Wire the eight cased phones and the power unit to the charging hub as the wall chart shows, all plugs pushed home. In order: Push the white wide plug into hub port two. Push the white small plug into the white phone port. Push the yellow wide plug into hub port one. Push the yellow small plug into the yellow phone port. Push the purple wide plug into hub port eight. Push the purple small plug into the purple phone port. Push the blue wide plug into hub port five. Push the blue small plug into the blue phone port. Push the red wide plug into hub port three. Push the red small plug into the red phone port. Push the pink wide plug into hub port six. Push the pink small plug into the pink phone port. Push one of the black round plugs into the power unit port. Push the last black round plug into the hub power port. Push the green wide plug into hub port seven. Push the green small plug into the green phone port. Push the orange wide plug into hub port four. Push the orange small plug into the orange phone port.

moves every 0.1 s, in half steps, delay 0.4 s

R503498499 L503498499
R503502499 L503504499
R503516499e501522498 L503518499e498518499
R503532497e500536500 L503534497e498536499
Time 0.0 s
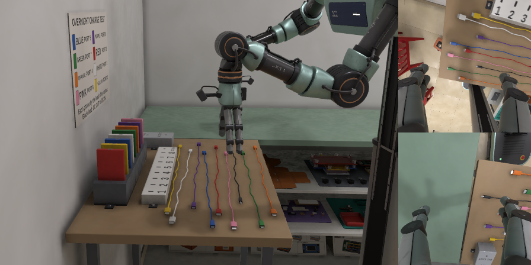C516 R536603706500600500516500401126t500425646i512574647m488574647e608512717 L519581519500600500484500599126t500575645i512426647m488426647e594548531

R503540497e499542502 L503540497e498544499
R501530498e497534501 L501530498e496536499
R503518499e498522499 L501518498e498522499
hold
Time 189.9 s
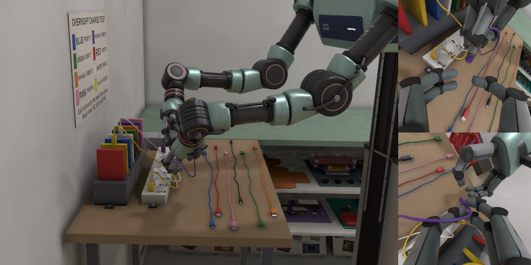C516 R484595545505573431453441434000t500495644i512511647m488497643e558552609 L491603534486570570580466549022t500520629i512481631m488481630e576548508

hold
hold
hold
R496492520504502501500 L510498497498504506500
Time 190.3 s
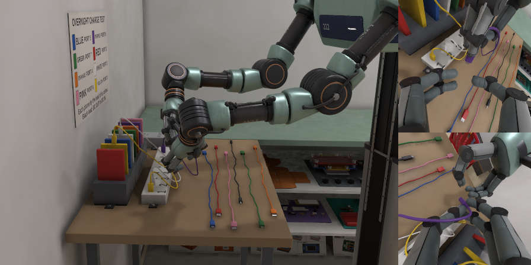C516 R484595545505572431453441434000t500495644i512511647m488497643e558552609 L490603534486570570580466549022t500520629i512481631m488481630e576547508

R487486540507504503500 L514502491495510513500
R480478563510506506500 L524504483492516521500
R473472582514508508500 L530506479492520527500
R472472590516510508500 L531506480491520529500
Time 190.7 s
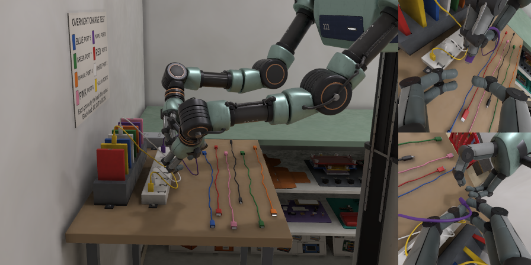C516 R484595546505573432453441434000t500495644i512511647m488497643e558552609 L491602534486570570581467549022t500520629i512481631m488481630e576547508

R472472590518510509500 L531504480489522528500
R472472590518510509500 L533504481487522527500
R470470589517508507500 L535502481488522525500
R470472589517508507500 L536502484490524526500
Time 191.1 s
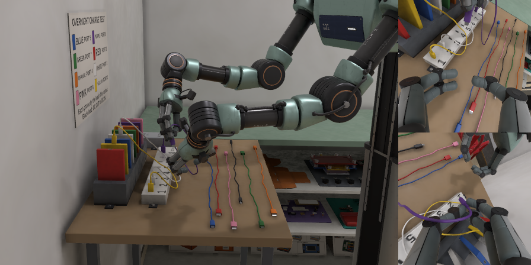C516 R479590560498579438452445432000t500495644i512511647m488497643e557553615 L495604530483571568590483540022t500520629i512481631m488481630e582552508

R471472585516510508500 L536500484490524526500
R471472585516510508500 L538498485488522525500
R470472587518508509500 L539496487486522525500
R470470587518508509500 L539496489486524525500
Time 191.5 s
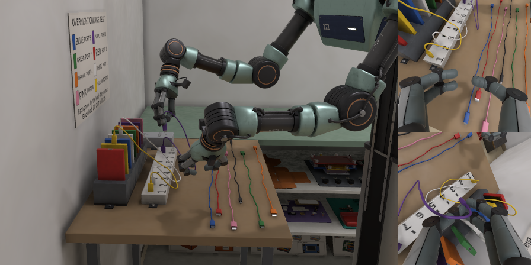C516 R472584580490586449450451428000t500495644i512511647m488497643e554553626 L502605526479573565597505525022t500520629i512481631m488481630e591557507

R469472585516510508500 L539494489487526523500
R464480572513508505500 L540492490487524523500
R453490555511506504500 L542492491487524523500
R440502528 L542492493487526523500
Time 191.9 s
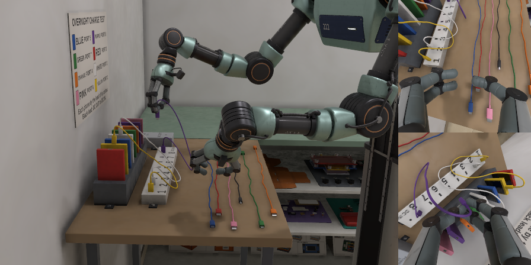C516 R465579600481590462448457426000t500495644i512511647m488497643e551551636 L510605523476575562596526506022t500520629i512481631m488481630e600561506

R431512507 L541490494487526523500
R430518498 L543488495488526521500
R441520498 L540488496488524519500
R462518498 L535488499489520517500
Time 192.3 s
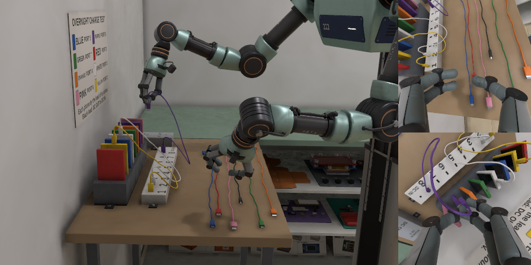C516 R455576614476592471446462425000t500495644i512511647m488497643e546546642 L518604520474577559590542485022t500520629i512481631m488481630e610564506

R486514497 L526490499493516512500
R501506498 L515494499497508507500
R503500499
L502500501500500500500
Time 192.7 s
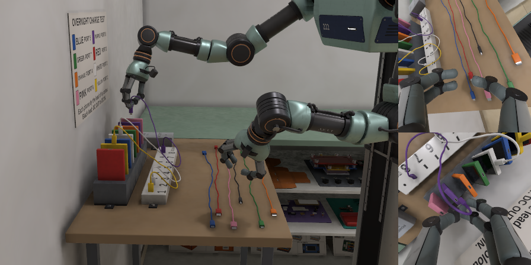C516 R441581615476593471446462425000t500495644i512511647m488497643e535535637 L526601519472578556577553465022t500520629i512481631m488481630e619565505

hold
hold
hold
hold
